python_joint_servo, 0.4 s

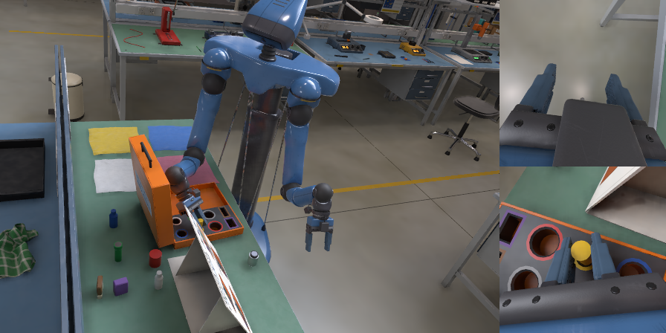R joints -12 31 85 41 -93 124, 617 51 872, 14 70 -70, 98 -19 1, 25. L joints 35 18 118 0 -108 0, 488 504 888, 38 26 -89, 57 -82 0, 71. Torso joints 553. Base. Camera 1694 487 1978, -80 -22 -56, -38 91 18
right.servo_j([-0.215, 0.534, 1.485, 0.714, -1.617, 2.156])
right.gripper.move(0.025)
left.servo_j([0.616, 0.317, 2.052, 0.006, -1.886, -0.003])
left.gripper.move(0.071)
torso.move(0.553)
base.move(0.000, 0.000, 0.000)

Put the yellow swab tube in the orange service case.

right.servo_j([-0.217, 0.535, 1.482, 0.708, -1.623, 2.160])
right.gripper.move(0.042)
left.servo_j([0.616, 0.318, 2.051, 0.006, -1.887, -0.003])
